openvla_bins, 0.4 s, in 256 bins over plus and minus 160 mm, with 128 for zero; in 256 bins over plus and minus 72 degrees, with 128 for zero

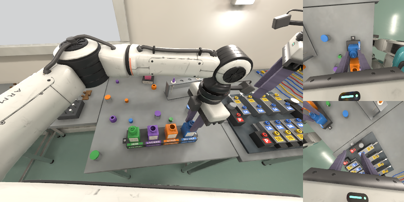R 395 -42 380, 0 64 77, 63 -60 50, 58. L 158 92 411, 1 64 77, 18 75 -63, 33. Base. Camera 485, 0 -64 -77

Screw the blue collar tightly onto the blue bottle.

128 128 128 128 128 128 116 128 128 128 128 128 128 99 128 128 128
